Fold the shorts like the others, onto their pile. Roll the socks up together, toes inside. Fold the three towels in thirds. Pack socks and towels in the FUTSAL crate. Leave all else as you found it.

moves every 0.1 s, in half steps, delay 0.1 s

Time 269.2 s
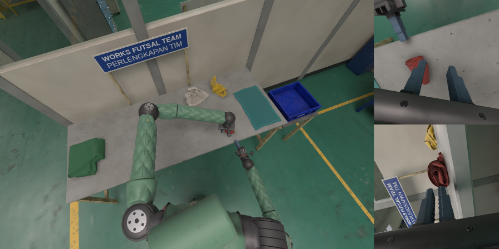C562 R575831382468502595498600498008e614809207 L545784381501600501403501526036e424691374

L449462474500538500500
L449462474500538500500
L448462477498536501500e457476494
Re493500511 L448464477498536501500e458474492
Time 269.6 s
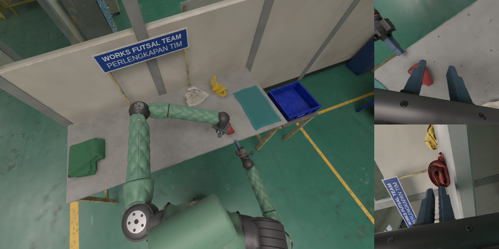C562 R575831382468502595498600498008e614809207 L534776376501600500414500552036e413686373

L450466476500538500500e454478491
L449472474500538500500e453486489
L448464477500538500500
L450470476500538500500
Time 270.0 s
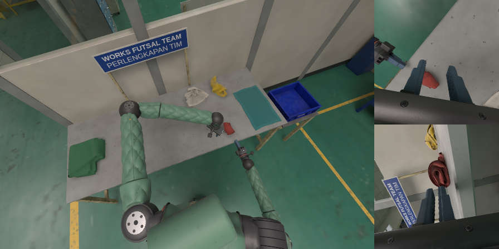C562 R575831382468502595498600498008e613809207 L524770372501600500432500573036e402680370

L450472476500538500500
L451476477498536501500
L448476477498538501500
L450478479500538500500e455486482
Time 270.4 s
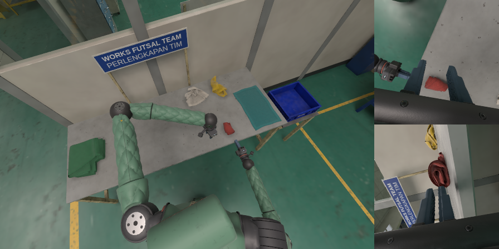C562 R575831382468502595498600498008e613809207 L514765367501600500455501589036e391677367

L451482477500536500500
L451484477501536502500
L453484479500538500500
L453488479500538500500
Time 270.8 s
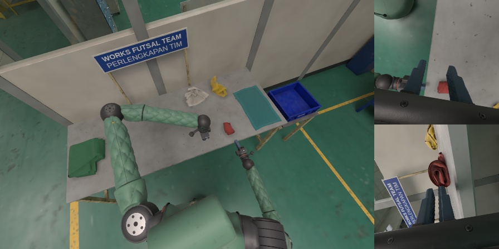C562 R575831382468502595498600498008e614810207 L504761363501600500481500598036e381675363

L453490479500538500500
L454492481500536500500e461494480
L463494486500528500500
L473494488500520500500
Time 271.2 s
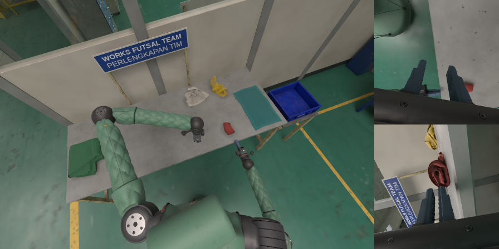C562 R574830382468502595498600498008e614809207 L495760359501600500507500600036e372673358

L487498493498512501500
L495498497
hold
L500498497
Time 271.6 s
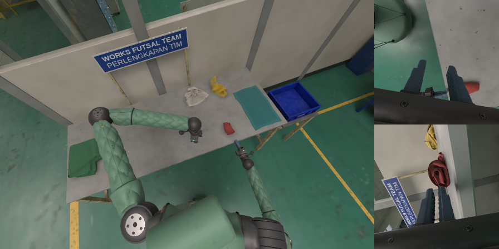C562 R574831382468502595498600498008e614809207 L493760359501600499512501599036e371673357

hold
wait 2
L500498497
hold
hold
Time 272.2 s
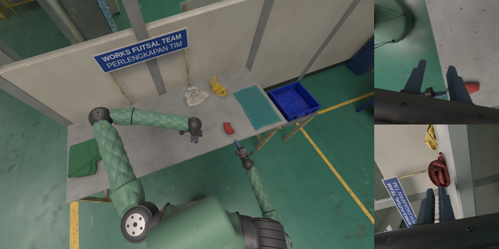C562 R574831382468502595498600498008e614809207 L493760359500600499512501599036e371673357

hold
hold
R497494500502500499500
R493488503503498495500
R485480507508494491500
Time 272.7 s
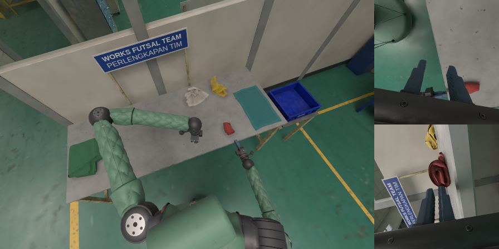C562 R574830383467501594500600499008e614809207 L493760359500600499512501599036e371673357

R480474511510492487500
R474468516512492483500
R471462518515490480500e511496540
R464456519520488477500e514496543
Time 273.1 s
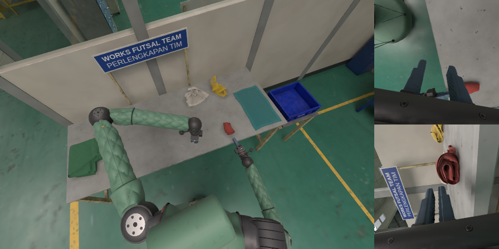C562 R569824386461497592511599508008e615809212 L493760359500600499512501599036e371673357

R457450519523486471500e515494547
R452444520523486468500
R449440520528484465500
R448438518531482462500
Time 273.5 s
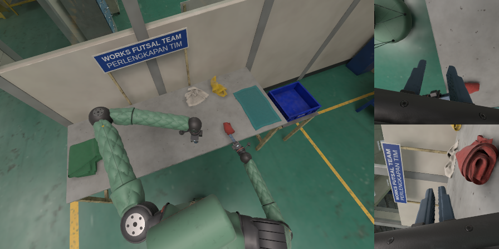C562 R559813391451491587531591527008e618808221 L493760359500600499512501599036e371673357

R440434517534480460500e520490566
R438432516539480459500e523486571
R436432513542480456500e522484572
R437432507545480454500e522482572
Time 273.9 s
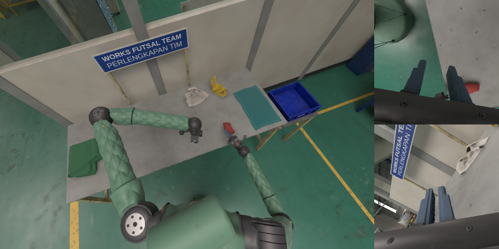C562 R546800395436486575550567555008e623805233 L493760359500600499512501599036e371673357

R434432504548480451500e522480575
R434434501551480452500e521476578
R436436497554478452500e522472579
R438442493557476449500e521470578
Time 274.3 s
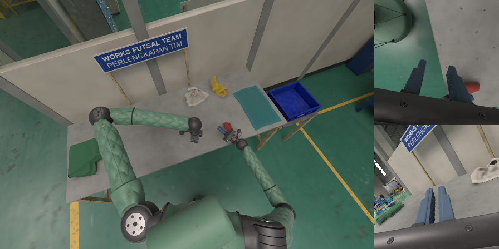C562 R532786395421487559556521580008e628800248 L493760359500600499512501599036e371673357

R441446491560476450500e520468579
R444448488562476450500e522462579
R449454484564476449500e521458578
R454460481565474450500e520456576
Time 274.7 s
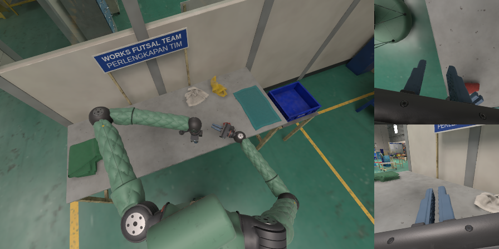C562 R521776393409497541539464585008e634792262 L493760359500600499512501599036e371673357

R459466481567472452500e520452576
R468472482567472452500e520450573
R473474483568470451500e519446572
R482482484565468453500e518446567
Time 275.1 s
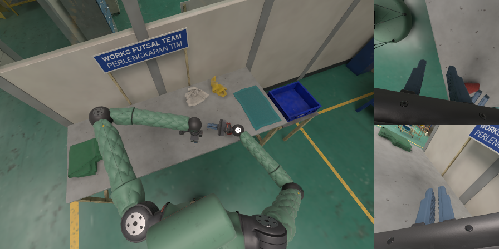C562 R514771390404514524503420559008e640781276 L493760359500600499512501599036e371673357

R489482486566466455500e518442567
R496488488563466457500e516444562
R503488490562466456500e516442559
R509492493560466457500e517440553
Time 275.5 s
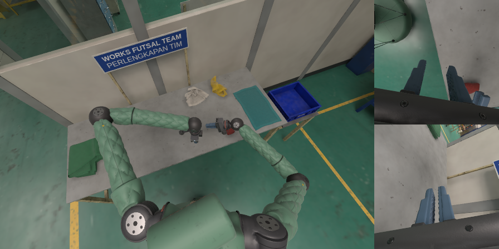C562 R512768388408537513464407513008e645769287 L493760359500600499512501599036e371673357

R516492495559464458500e514440550
R522492498554464459500e513440546
R527492502550464460500e512440544
R530492502546464461500e511442540
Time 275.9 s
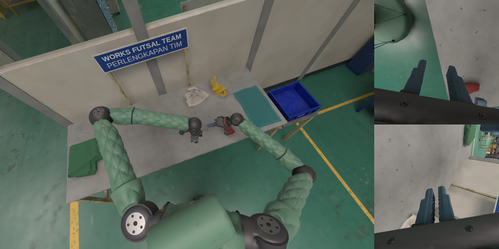C562 R517767388420559510442426465008e650755295 L493760359500600499512501599036e371673357

R534492504544464462500e510444535
R536490507542464463500e511446532
R537488508538466464500e508448529
R539486507534468465500e507450528
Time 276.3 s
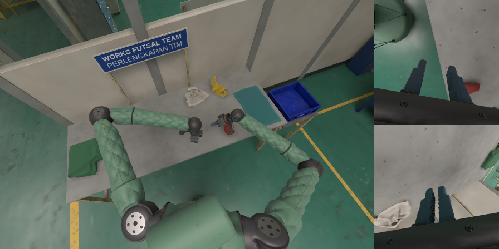C562 R525766390435575512440459431008e654743301 L493760359500600499512501599036e371673357

R539486507531470468500e506454523
R537488508526472469500e506458521
R536484510523474471500e503460520
R533484507520476474500e502466516
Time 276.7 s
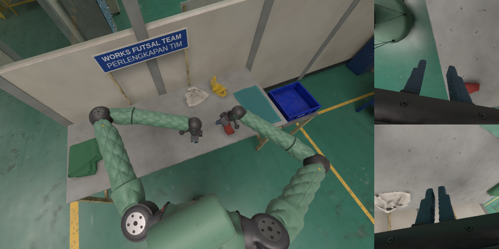C562 R533764392451585516451487414008e657733304 L493760359500600499512501599036e371673357

R532484508518478478500e501470514
R529486508517482479500e500472513
R527486504512484480500e500476513
R521486504510486484500e497480512
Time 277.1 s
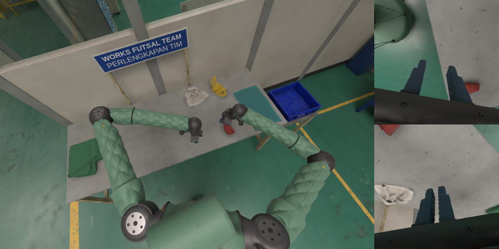C562 R540761394462590520463505407008e659726305 L493760359500600499512501599036e371673357

R518490503507490487500
R512490503507492489500
R508492501505494493500
R504494499503496495500
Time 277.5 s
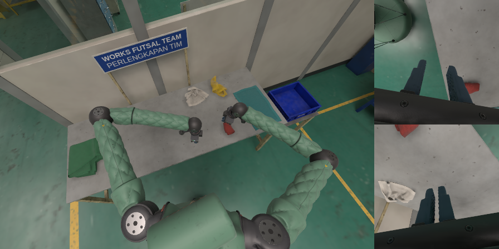C562 R543760395467592522470512405008e659723305 L493760359500600499512501599036e371673357

hold
hold
R499498498
hold
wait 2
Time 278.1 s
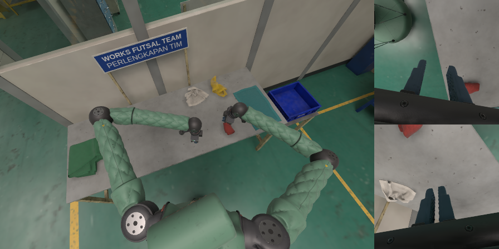C562 R543760395468592522471513405008e659723305 L493760359500600499512501599036e371673357

hold
R499498496
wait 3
B500499500
B501497501
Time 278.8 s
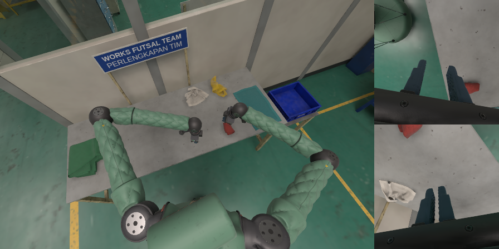C562 R544760395469592522471513405008e660723305 L493760359500600499512501599036e371673357

B503493503
B504488504
R502498499 B506484505
B507480506
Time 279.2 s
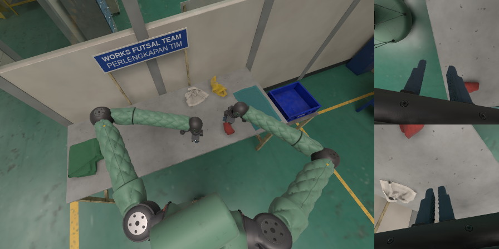C562 R546760396468592522472513405008e663723308 L496760360501600499511501599036e374673357

L503498498 B509475508
B510472509
B512468510
B513465511
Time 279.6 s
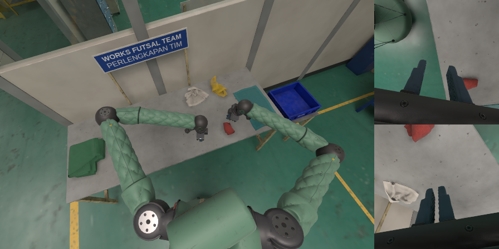C562 R553760401468592521474513404008e673723315 L504760363501600499509501600036e383673357

B514461512
B515457514
B516454515
B518451515
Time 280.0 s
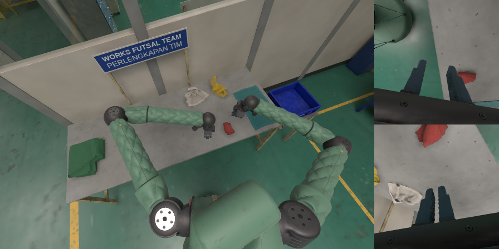C562 R564760407467592520478513403008e687723326 L517760367501600499505501600036e395673356

B519448516
B519447517
B521444518
B521443518
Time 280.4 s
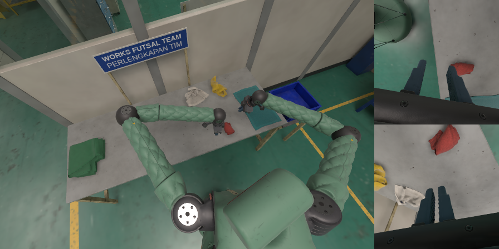C562 R578760416466592518483513402008e705723342 L533760374501600499500501600036e412673357

B522440519
B522440519
B523438520
B523438520
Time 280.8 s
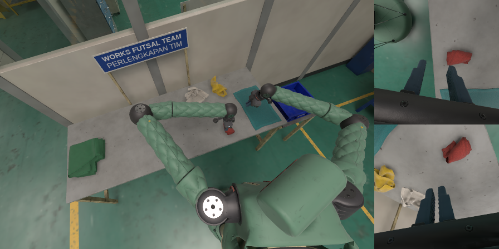C562 R593760427465592516488513402008e724723360 L550760382501600499494501600036e430673359

B523438520
B524436520
B523438520
B523437520
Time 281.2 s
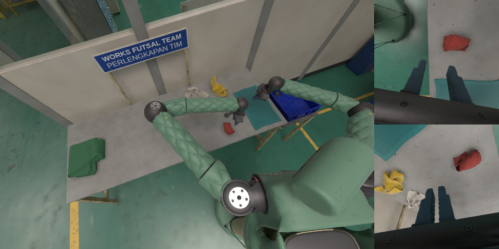C562 R608760439464592514494513401008e742723380 L567760392501600499488501599036e449673361

B523437520
B523438519
B522441519
B521442519
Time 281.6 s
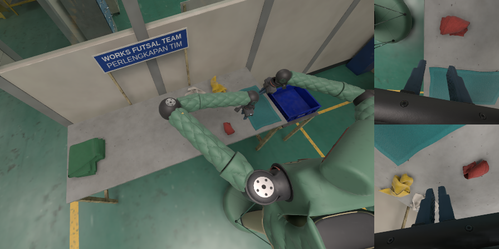C562 R622760452463592512500513401008e759723401 L584760403501600499482501598036e468673365

B520445518
B520446517
B519449516
B518452515
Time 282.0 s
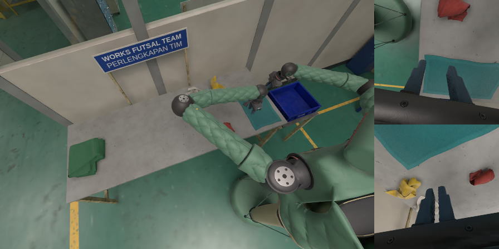C562 R633760464463592510505513401008e773723420 L598760413501600499477501597036e484673369

B517454515
B516456514
B514460513
B513464511
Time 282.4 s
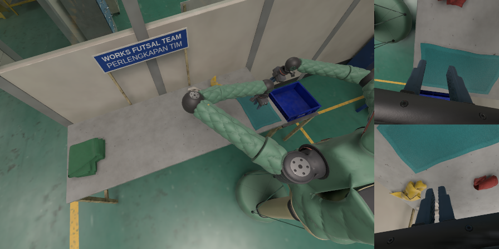C562 R642760475462592508509513401008e783723436 L609760422501600499473501596036e496673373

B512467511
B511471510
B509475508
B507479506
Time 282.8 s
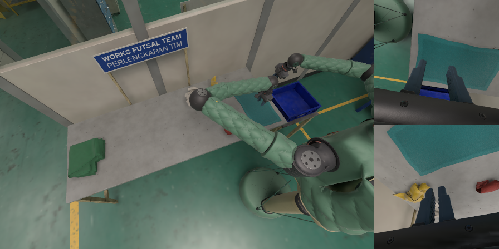C562 R647760482462592507512513402008e790723448 L616760428501600499470501596036e505673376

B506483505
B505487504
B503492503
B501496501
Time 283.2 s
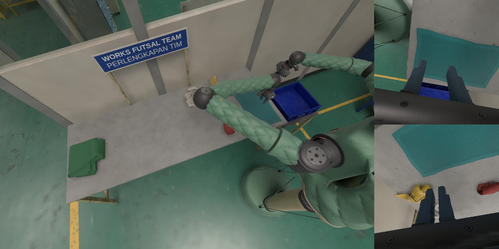C562 R650760485462592507513513402008e793723452 L620760431501600499469501595036e509673378

hold
hold
hold
hold
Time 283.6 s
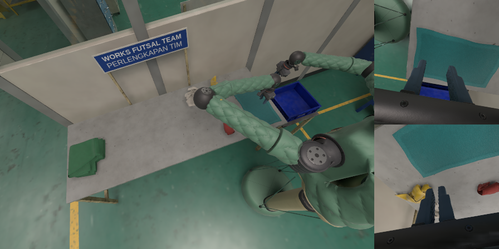C562 R650759485462592507513513402008e793723453 L619760431501600499469501595036e509673378

hold
R500502497 L500504497
R500514497e490522503 L500516497e502524503
R499532496e490540503 L499530496e502540503
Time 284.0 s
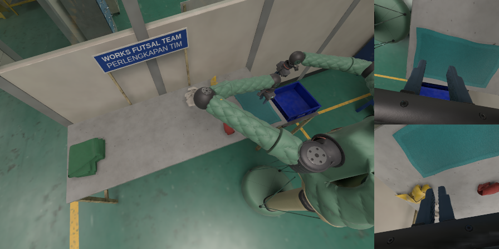C562 R650761485462592507513513402008e793724452 L620762431501600499469501595036e509674378

R498546497e490550503 L498544497e502552503
R499546498e490550503 L499546498e501552504
R500544497e491550502 L499546498e502552506
R500538497e491546502 L500540497e502548503
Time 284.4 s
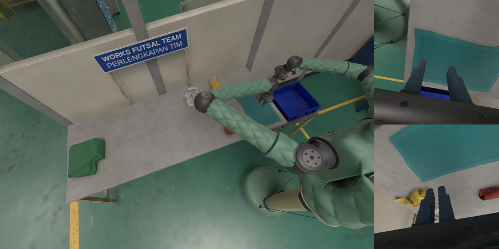C562 R650772485462592507513513402008e793734452 L619772431501600499469501595036e509684378

R500536497e490544503 L500536497e502544503
R500536497e491544505 L500536497e502544503
R500538497e491548505 L500538497e502548503
R499538498e490548503 L500538497e502550503
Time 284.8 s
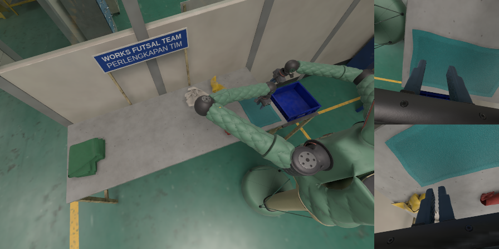C562 R650780485462592507513513402008e793743452 L619781431501600499469501595036e509693378

R499530498e489542506 L500530497e501544502
R499514498e489528506 L499516498
hold
hold
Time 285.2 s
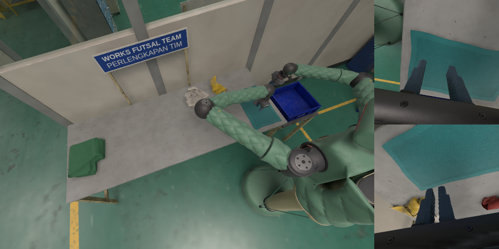C562 R650785485462592507513513402008e793748453 L619785431501600499469501595036e509698378

hold
hold
R509502480500498497530 L501504492500500500503
R520506458501498494500 L503510485
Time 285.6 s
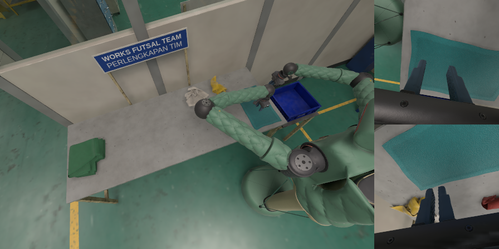C562 R651785484463593507514513402008e794748452 L619786431501600499469501595038e509698378

R533512435501496489500 L507518477503500500500
R543516422502494486500 L509524473
R547524414500494484500 L509530470503498500500
R547532414499492483500 L509536470
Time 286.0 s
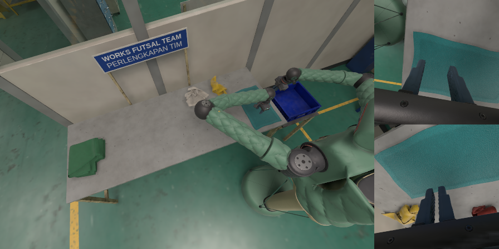C562 R659789469471595507518512402008e799748449 L621791426501600501469499595039e509702378

R543538417499492483500e512504490 L508542471502500503500e506524511
R542542421501492482500e509504493 L508546471504500502500e507526512
R541548423499492480500 L509550473e506530511
R540554425499492480500 L508556471503498500500e505540509
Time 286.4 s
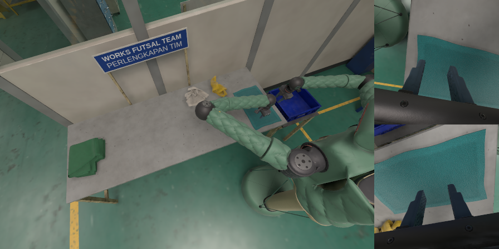C562 R668798452483598505525510404038e803749447 L623801420500600503468497595039e510707380

R538560429499492480500 L507558474
R538566432501492482500 L509564473504500502500
R531568439500494484500 L507566477
R526576443501496489500 L507572477
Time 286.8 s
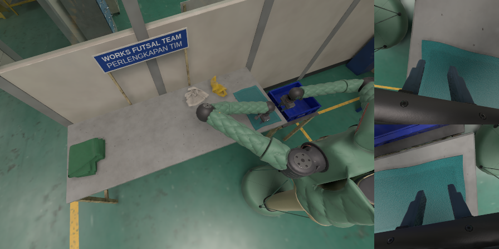C562 R676812438496600505531506405038e803754444 L625815415498600505468495595039e511717382

R518578455501498494500 L505572478e512552508
R516582462 L505572481e513546510
R512570473 L503558488
R508552481 L503544490
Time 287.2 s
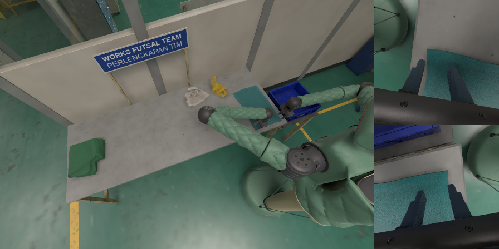C562 R679829431498600505532505406038e805762440 L626829412498600505468495595039e514726384

R503524490 L501522494
hold
R499498498
hold
hold
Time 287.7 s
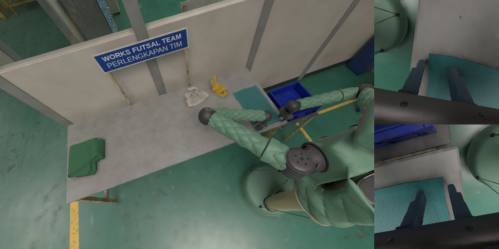C562 R680833430498600505532505406038e805764439 L626833411498600505468495595039e514728384

hold
hold
hold
L499498498
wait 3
R499504498 L499504498
R500516500 L499516498500498500500
R498524501 L500524497
R500528503 L500528497
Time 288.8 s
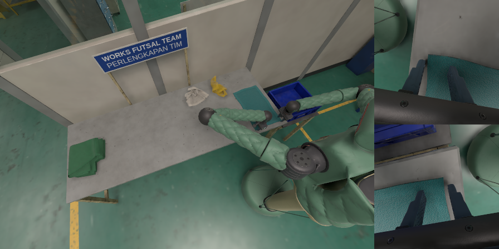C562 R680835430498600505532505406038e805765439 L626835411498600505467495594039e514731384

R498522501 L499522498
R499512498 L499512498
R500506497 L499506498500500500497
R500504497 L499502498
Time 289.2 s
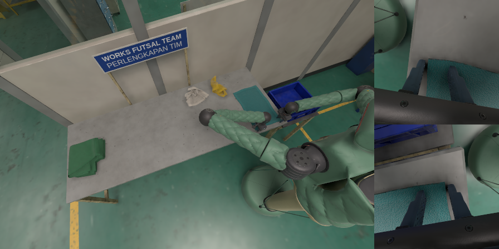C562 R680838431498600505532506406038e805766438 L626838411498600505467494594039e515732384

R500502497
hold
L499502498500500500509
hold
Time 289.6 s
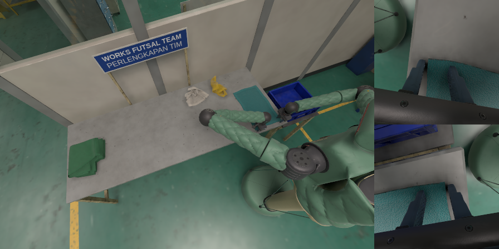C562 R680838431498600506532506406038e805766438 L626838411498600505467494594039e515733384

hold
hold
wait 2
R498502501500500500490 L498502501500500500490
R498502507503500500490 L495502507501500502490
